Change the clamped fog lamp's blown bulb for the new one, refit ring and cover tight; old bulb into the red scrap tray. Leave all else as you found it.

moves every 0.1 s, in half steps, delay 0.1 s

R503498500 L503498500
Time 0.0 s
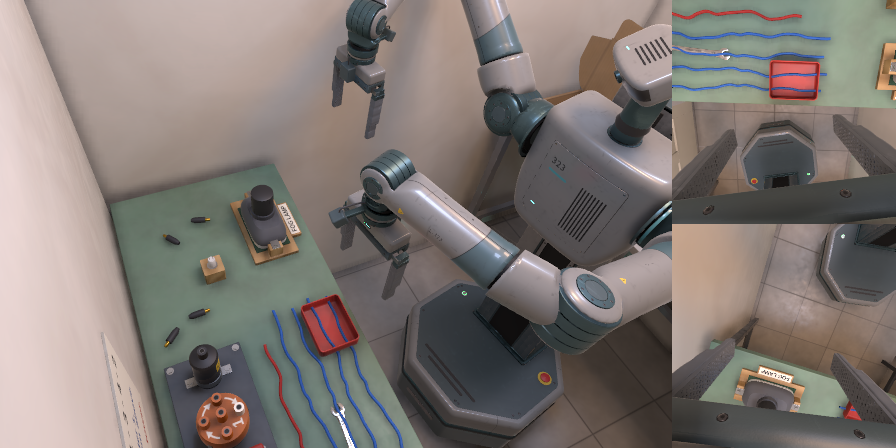C551 R534703500501600500557499418128e587610562 L539710393500600500443500582128e606654342

B500504506
B502513520
L506498495 B503525537
B503535552
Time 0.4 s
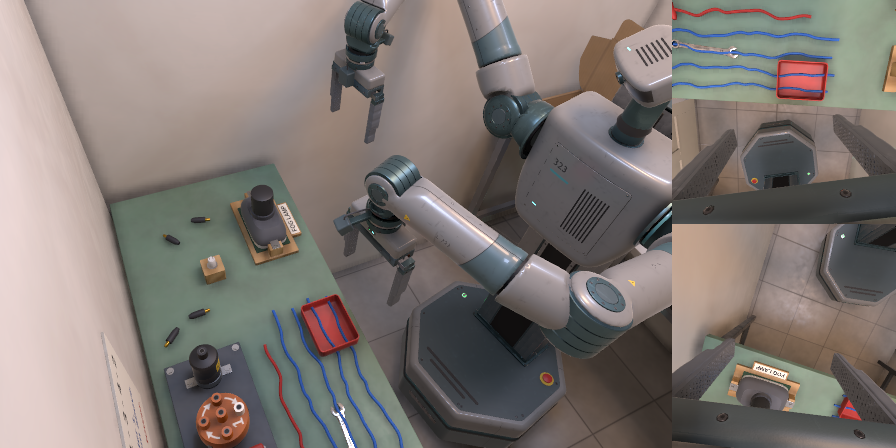C551 R533703489501600499561498421128e583610552 L544710383501600499439501579128e615654333

B503541560
B504541560
B504535552
B502525539
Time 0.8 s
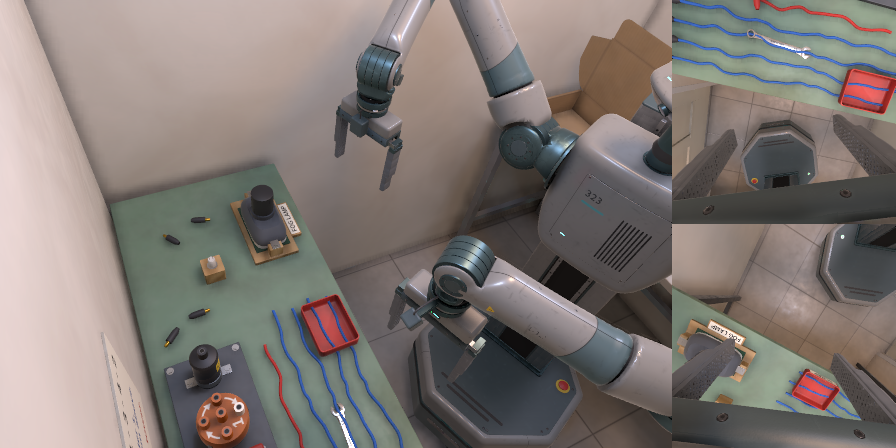C551 R539702447500600501574500433128e577610520 L568711344500600501426499567128e645654310

R496502511 B501513521
hold
hold
hold
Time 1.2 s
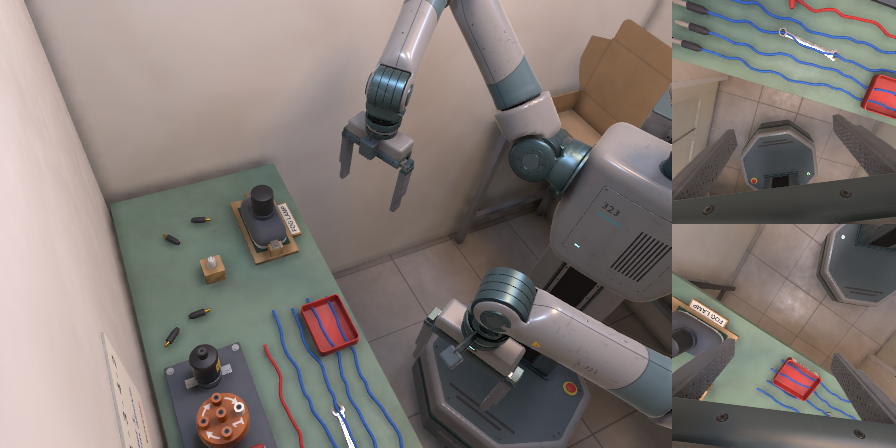C551 R541702440500600500576500435128e576610514 L573710339500600500424500565128e651654306

hold
hold
hold
hold
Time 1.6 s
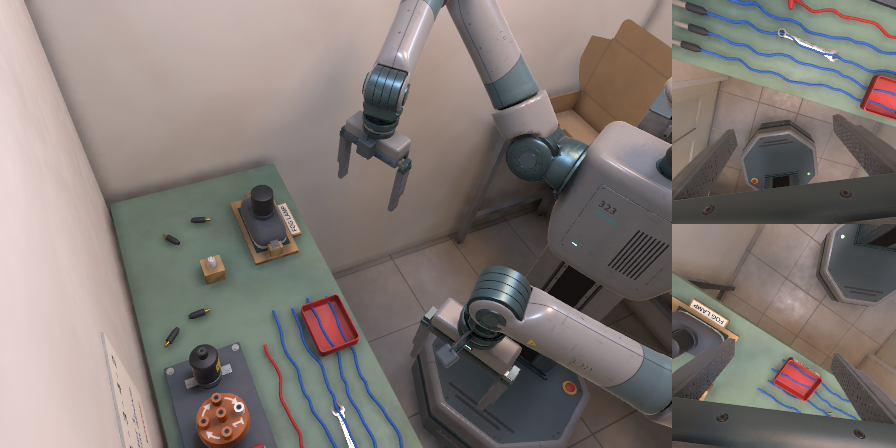C551 R541702440501600500576500435128e576610514 L573710338500600500424500564128e651654306

hold
hold
hold
hold
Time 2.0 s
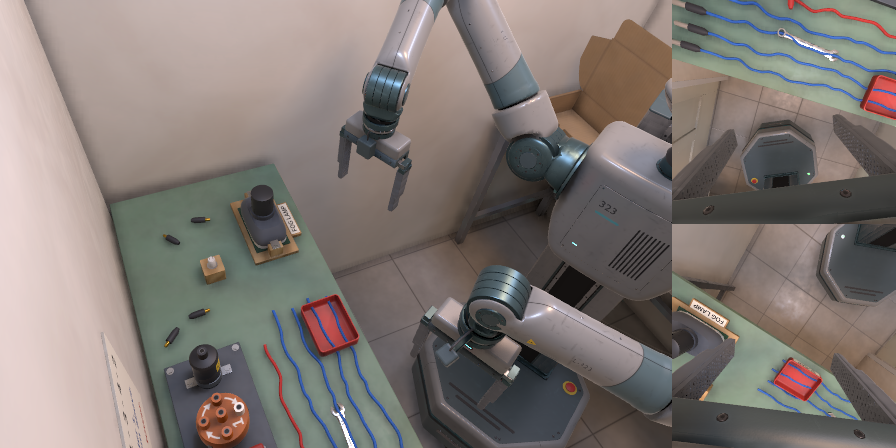C551 R540703441501600500576499435128e576610514 L573710339500600500424500565128e651654306

R494500505500514500460
R481506511500532500460
R459516520500564500460e486506493
R438524527500590500500e481506487
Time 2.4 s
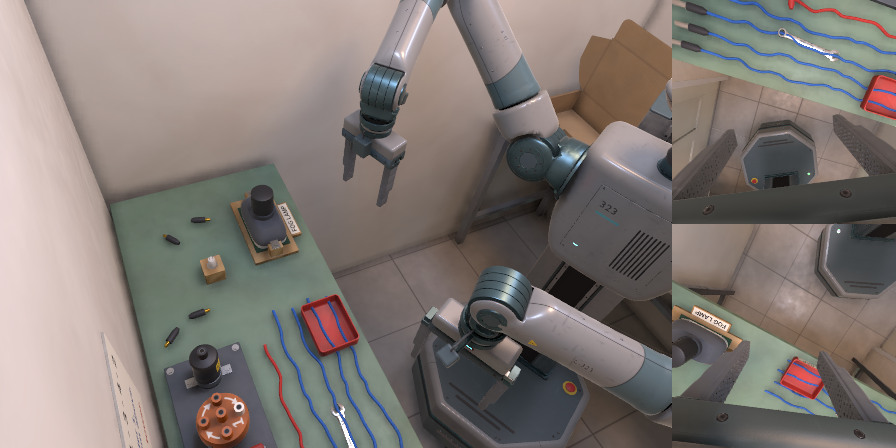C551 R538703442501600500568499427088e576609514 L573710339500600500424500565128e651654306

R421530534501614502500
R412532539501628502500
R410532540501636502500
R409532541501638502500e475478434
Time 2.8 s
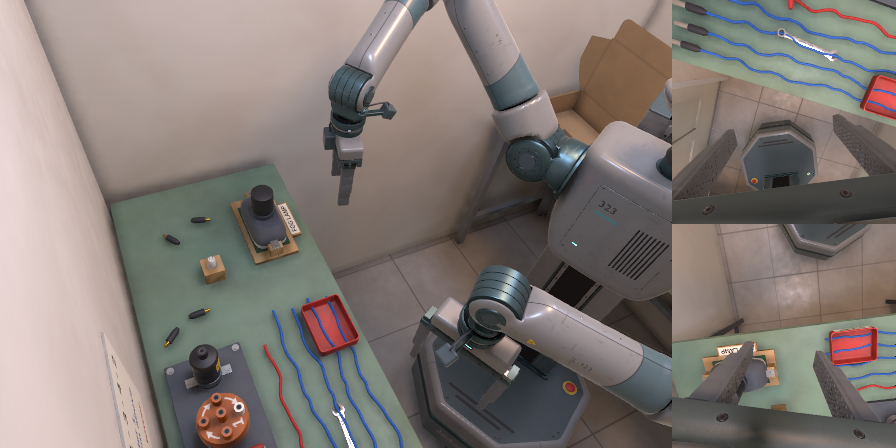C551 R524709448501600500504500400080e574608510 L573710339500600500424500565128e651654306

R407532543501636502500e464498449
R409532541503634503500e457508453
R410532540500634503500e452518457
R410532540500632503500e450524461
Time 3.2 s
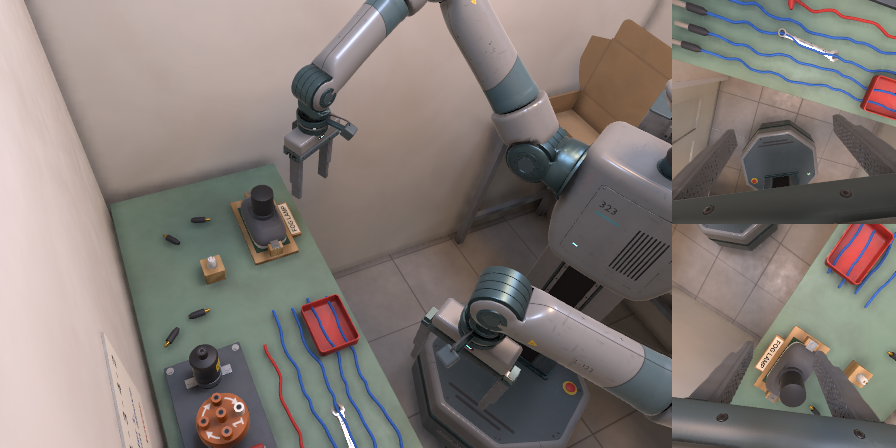C551 R507715455501600500428501430080e568607501 L573710339500600500424500565128e651654306

R412532539500632503500e448530461
R412532539501632502500e444542469
R415532539501628502500e445552479
R421530537501620502500e448552479
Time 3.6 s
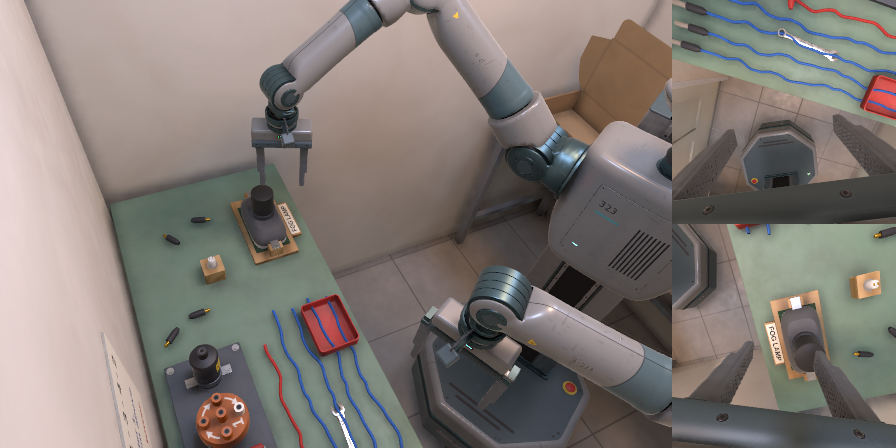C551 R491722462501600500400501505080e560612494 L573710339500600500424500565128e651653306

R435524529501596504500e458540476
R454514521501570504500e468524472
R477506510500540503500
hold
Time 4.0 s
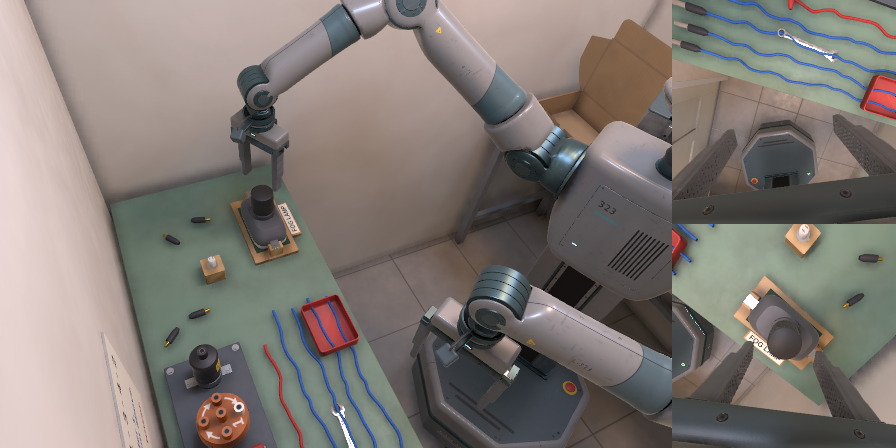C551 R479726467501600500420501560080e552619490 L573710339500600500424500565128e651653306

R500498503501506502500
hold
hold
hold
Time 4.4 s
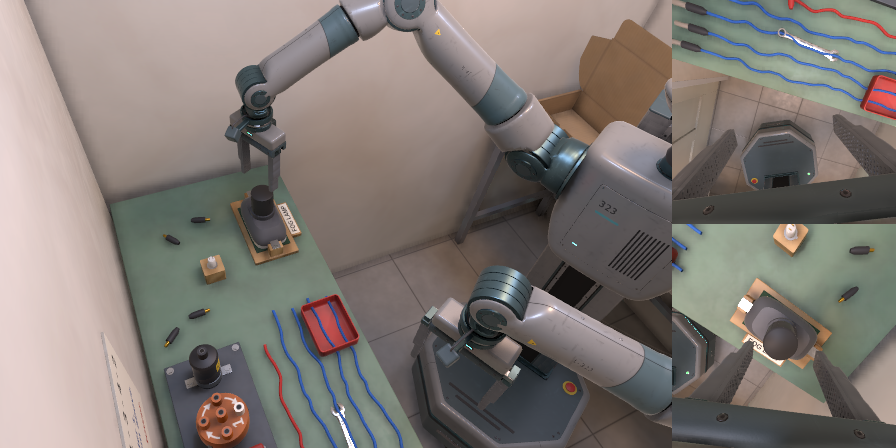C551 R478726467500600500422500562080e551619489 L573710339500600500424500565128e651653306

hold
R504496499
R507494499
hold
R506494500
hold
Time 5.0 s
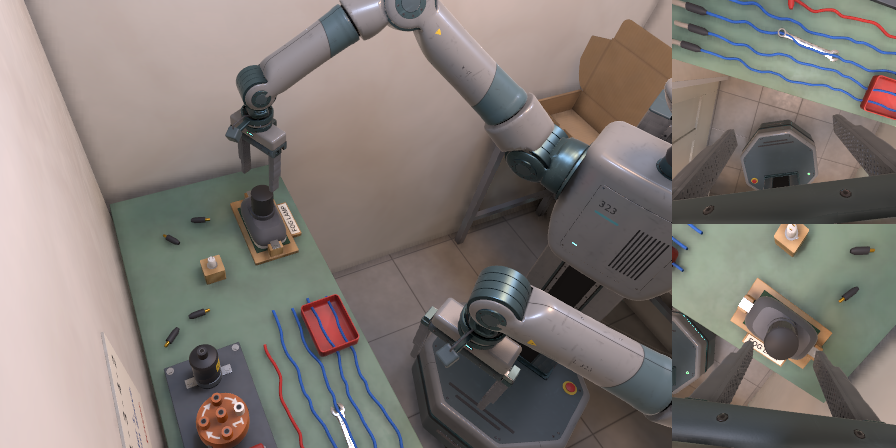C551 R479726467500600500422500562080e552619489 L573710339500600500424500565128e651653306

hold
hold
R503506500498500501492
R504518499
R507540499
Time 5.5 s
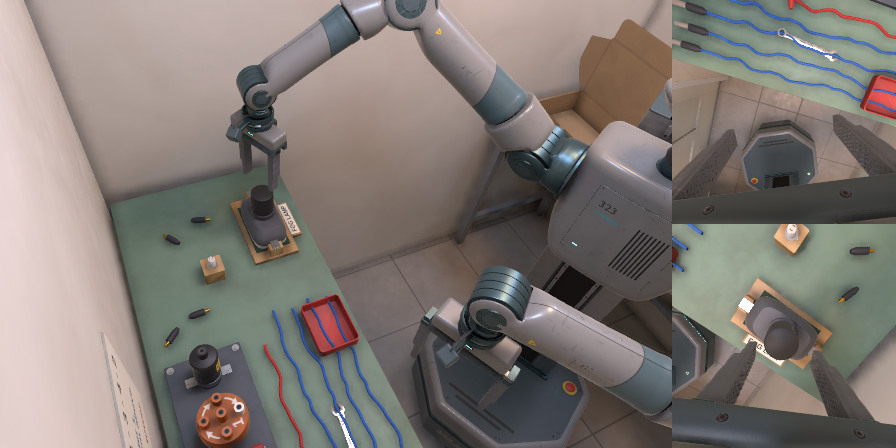C551 R479727467500600500422500562072e552619490 L573710339500600500424500565128e651653306

R507556499
R506570498
R506574498
R504568499e472538489
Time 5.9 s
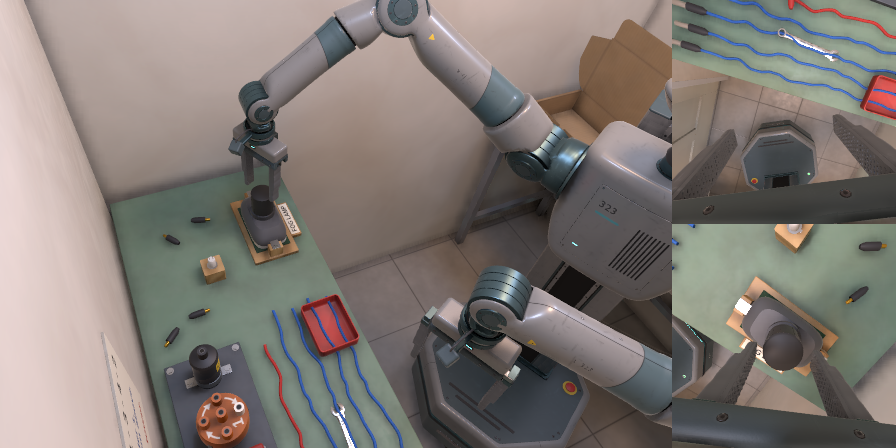C551 R479739467500600500422500562072e548624490 L573710339500600500424500565128e651653306

R504554499e475534490
R503536500e482526492
R504520499e486520496
R503508500e492512497
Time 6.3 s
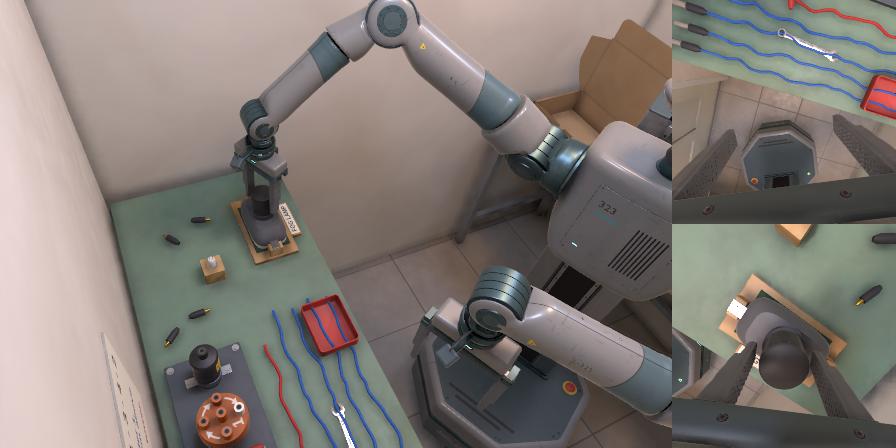C551 R479747467500600500422500562072e545628489 L573710339500600500424500565128e651654306

Re493510498
hold
R503496500500500500460
R503496500500500500460
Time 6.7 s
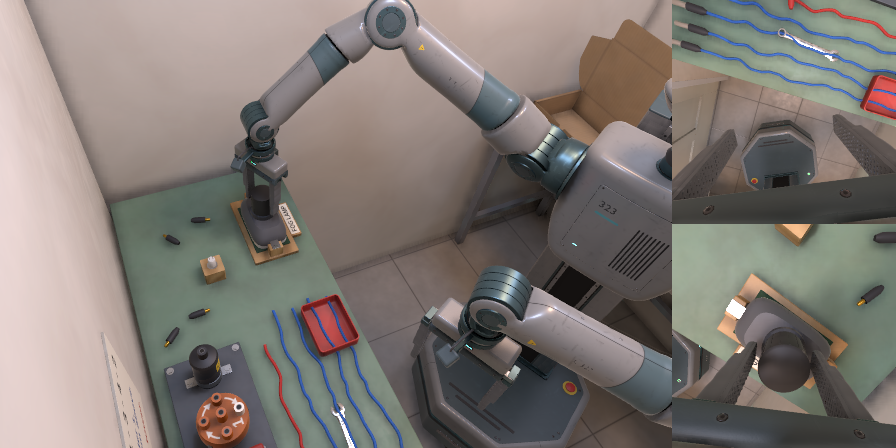C551 R479748467500600500422500562072e545629489 L573710339500600500424500565128e651654306

R503496500500500500460
R504498502500500500490
R503498500500500500490
R503498500500500500490
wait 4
R504494502
R504488502
R504478502
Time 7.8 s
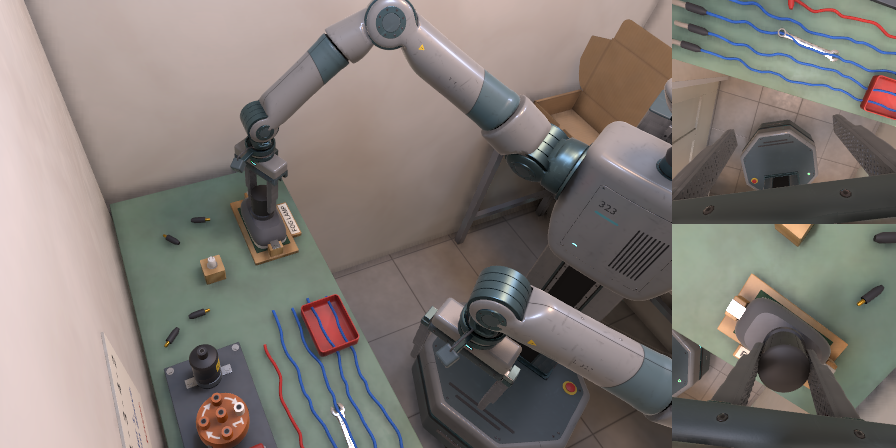C551 R479748467500600500422500562055e545629489 L573711339500600500424500565128e651654306

R503462500
R503436500
R506426498e517470496
R512422487500498500500e521462490
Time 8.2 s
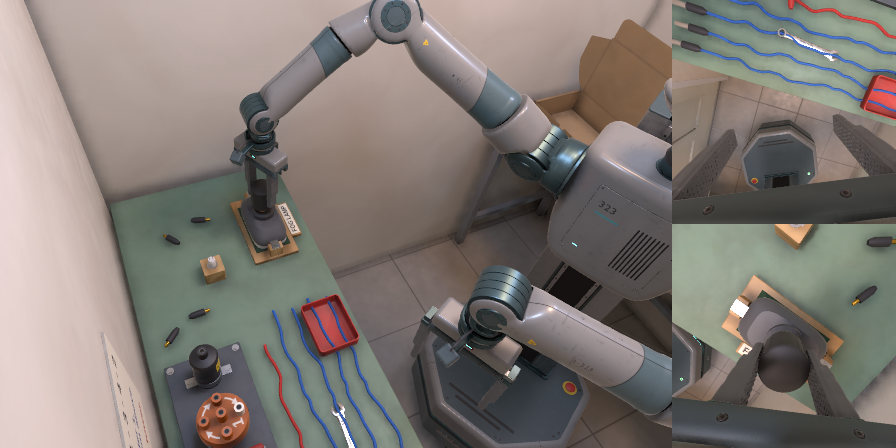C551 R480739467500600500422500562055e548624490 L573710339500600500424500565128e651653306

R522426470500496500500e523458483
R538444440500492500500e518466484
R553470417500490500500e511476482
R564506400500486500500e498488467
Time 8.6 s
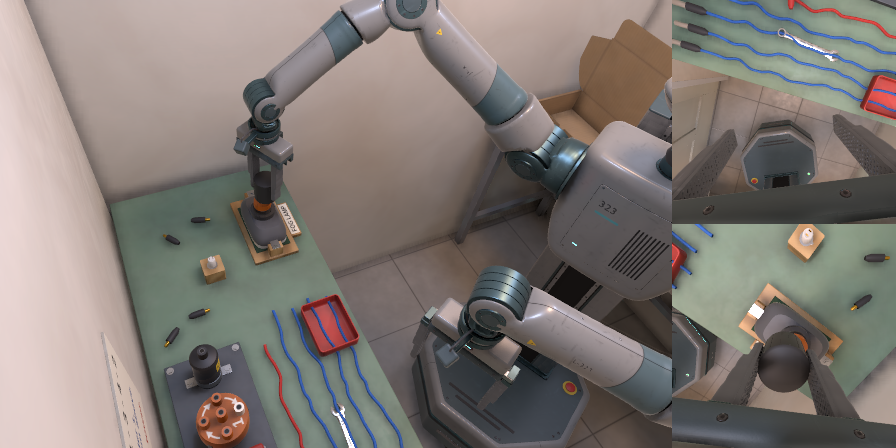C551 R485729458499600500419500559055e552617487 L573710339500600500424500565128e651654306

R566536396499486498500e487496448
R564566397499484498500
R560586404499484498500
R555602413497484500500
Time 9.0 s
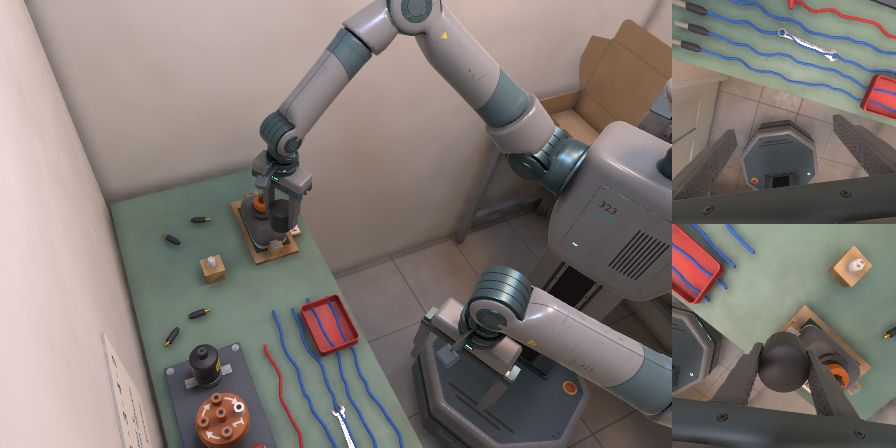C551 R496739439500600501414500551055e550616477 L573710339500600500424500565128e651654306

R550612423497486500500
R542612435497488500500
R534606450498488501500
R522588468
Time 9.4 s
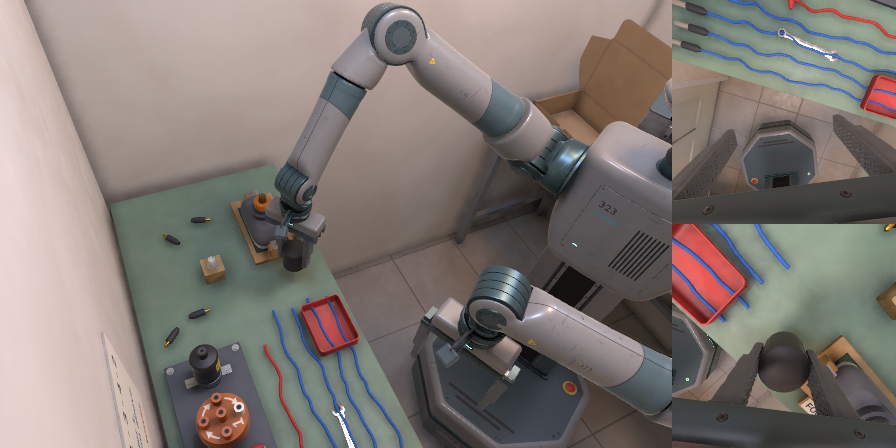C551 R502757428500600500411500545055e544622466 L573710339500600500424500565128e651653306

R516566481
R508540491
R504520499
hold
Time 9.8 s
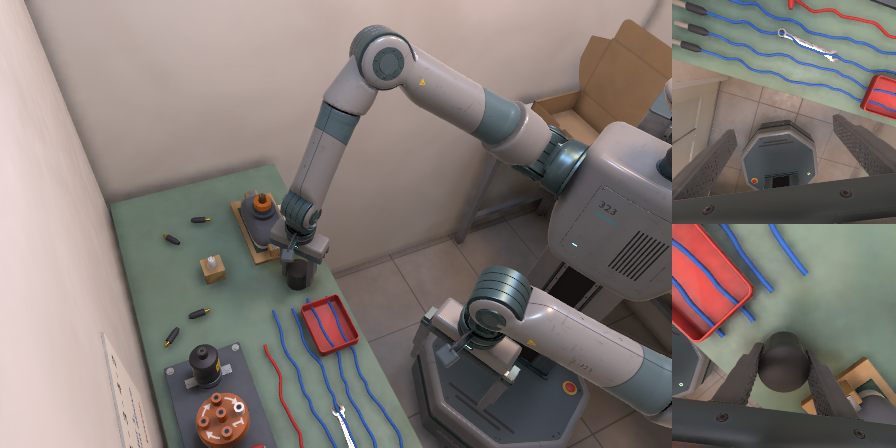C551 R504769425500600500409500542055e539630458 L573710339500600500424500565128e651653306

hold
R503498500500498500500
hold
R503498500500500500520
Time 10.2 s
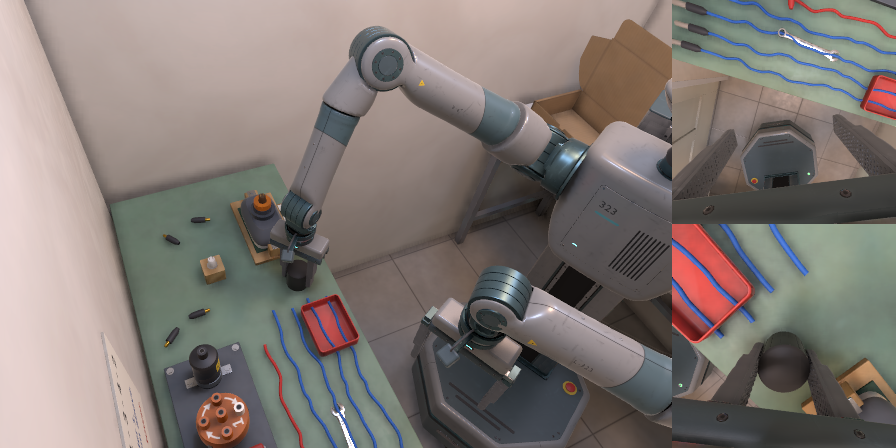C551 R505769425500600500409500542055e539630458 L573710339500600500424500565128e651653306

hold
hold
hold
R503492500
R503482500
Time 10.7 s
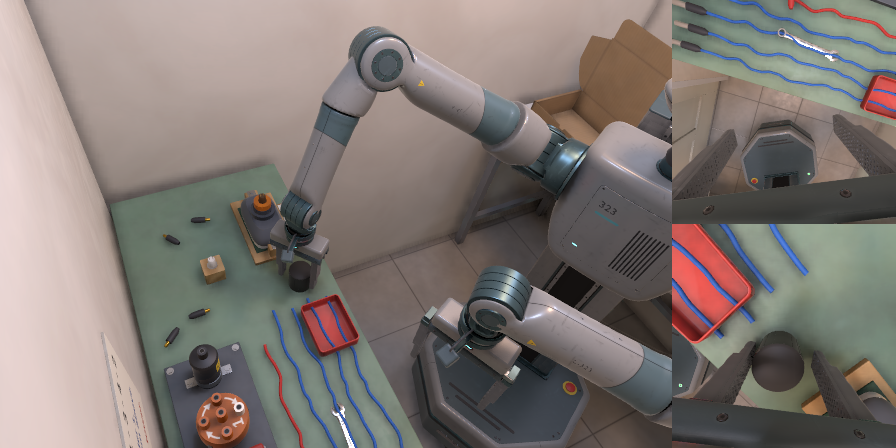C551 R505769425500600500409500542075e539630458 L573710339500600500424500565128e651653306

R503462500
R501440502
R498420507500502500500e525458526
R491408521500504500500
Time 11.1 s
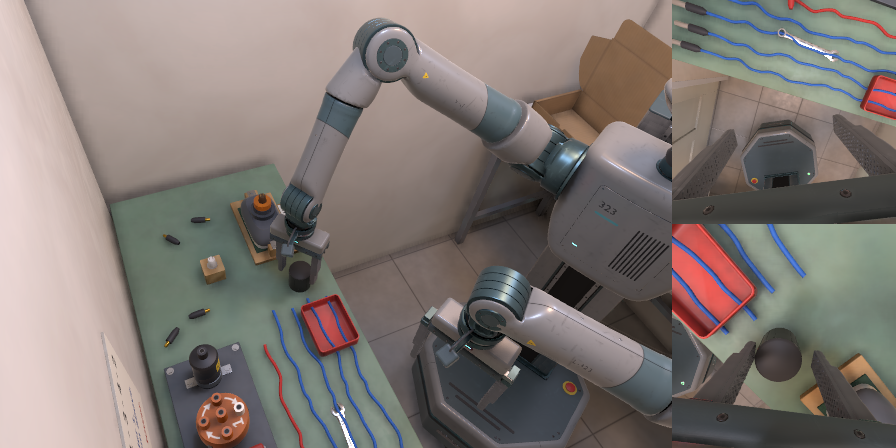C551 R504761425500600500409500542075e542625462 L573710339500600500424500565128e651653306

R480406541500510500500
R465410564500516500500
R454416582500522500485
R446420594500526500500
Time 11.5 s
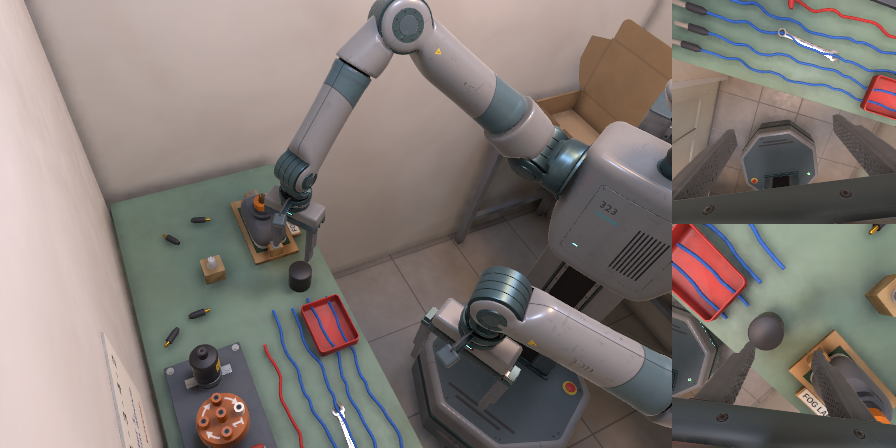C551 R500746433500600499412500548070e547619470 L573710339500600500424500565128e651653306

R443428602502528499500
R439440608503528500500e512506553
R439458608503526500500e502516543
R441476603501524502500e494524536
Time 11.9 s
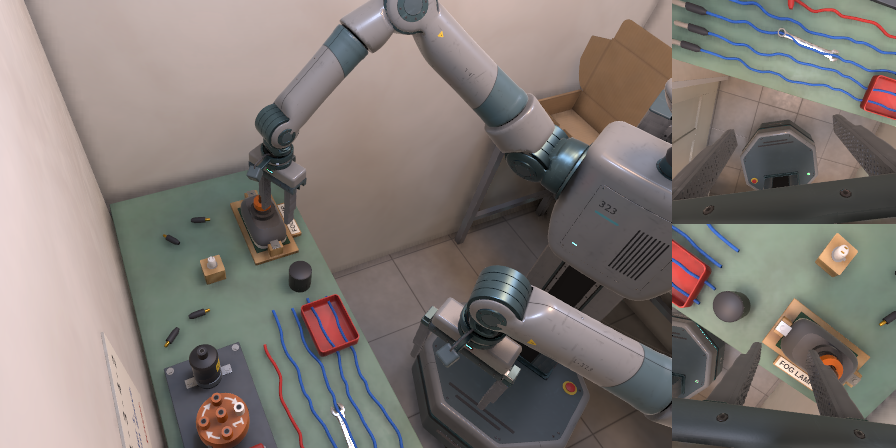C551 R488734453500600499423501564060e551618486 L573710339500600500424500565128e651654306

R449488588501520502500
R464494565501514502500
R480496538503508500500
R492498518
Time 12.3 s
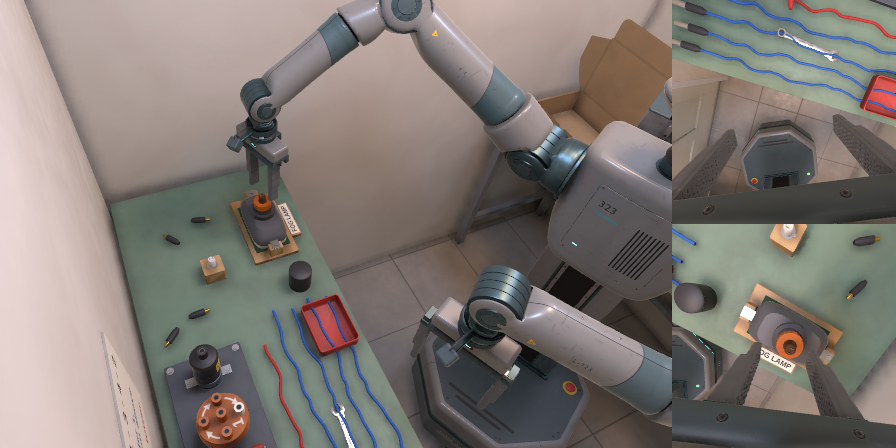C551 R480733466500600499430501571060e550622491 L573710339500600500424500565128e651653306

R500498506
hold
hold
hold
R504506502498502501497
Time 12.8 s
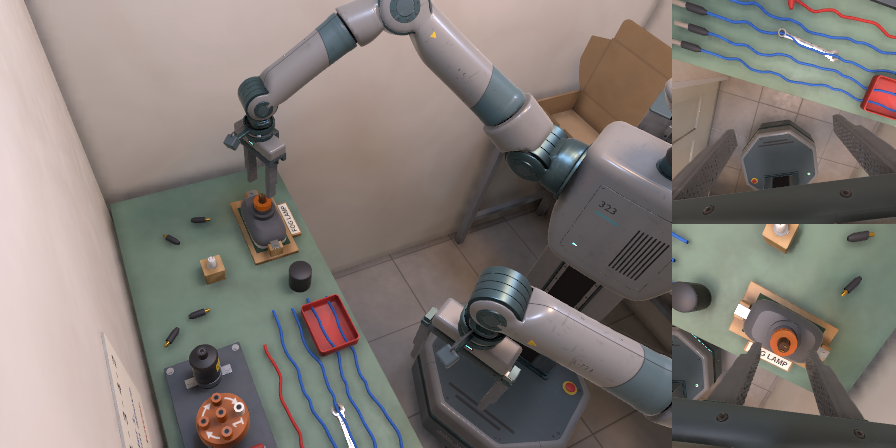C551 R479733467500600500430500572060e550622491 L573710339500600500424500565128e651654306

R506520500498504501497
R506540500500504500500
R503556500500504500500
R503562500500504500500
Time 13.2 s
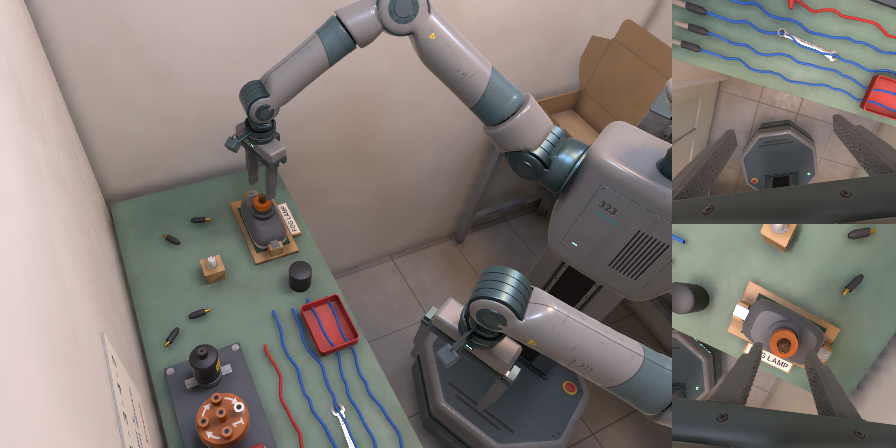C551 R480737467500600500431500573057e548625491 L573710339500600500424500565128e651653306

R503558500
R503540500
R504524499
R504510499
